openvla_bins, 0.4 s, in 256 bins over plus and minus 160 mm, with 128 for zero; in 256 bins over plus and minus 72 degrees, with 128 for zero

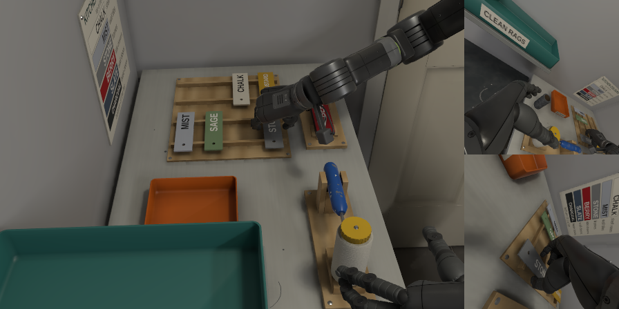R 90 -64 1134, 2 29 96, -100 3 1, 30, tips 15 16 124, 15 78 126, 6 43 74, -10 40 66, -22 39 60. L 186 120 597, -29 -33 90, 90 -41 14, 96, tips 15 12 123, 21 -106 124, 4 -106 125, -13 -107 122, -28 -104 102. Base. Camera 721, -3 -75 -66

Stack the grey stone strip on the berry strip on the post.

128 129 128 128 128 129 79 128 128 128 128 128 128 128 128 128 128 128 128 128 128 128 128 128 128 128 128 128 255 128 128 128 128 128 128 128 128 128 128 128 128 128 128 128 128 128 128
